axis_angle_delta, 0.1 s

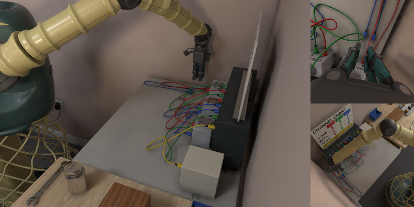R 918 -51 118, 0 0 -100, 63 78 0, 20. Base. Camera 401 -1113 709, 21 81 -55, 97 -26 0

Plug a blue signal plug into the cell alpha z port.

position: -2.4 1.8 -1.4
base: 0.0 0.0 0.0
